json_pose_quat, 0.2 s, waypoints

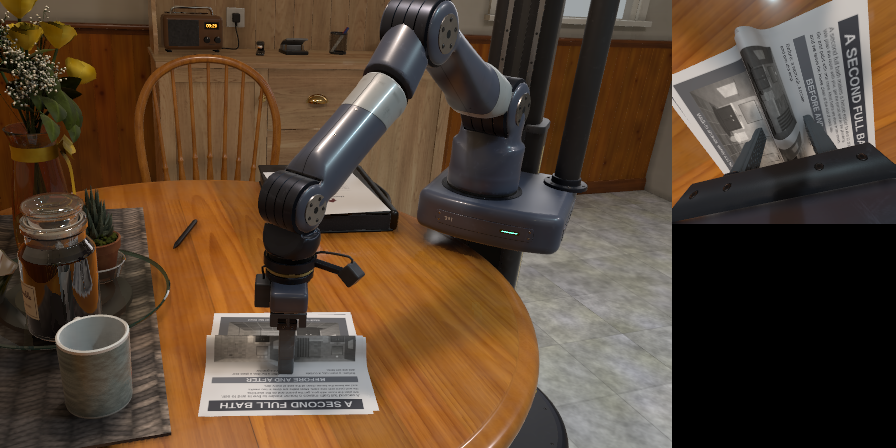R 654 -122 13, 0 -1 -100, 87 49 0, 56. Camera 1298 229 517, -84 -38 -39, -43 90 6
{"arm": {"position": [0.654, -0.122, 0.013], "rotation": [0.003, 0.505, 0.863, -0.002], "gripper": 0.056}}

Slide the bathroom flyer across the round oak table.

{"arm": {"position": [0.654, -0.122, 0.012], "rotation": [0.002, 0.505, 0.863, -0.002], "gripper": 0.051}}
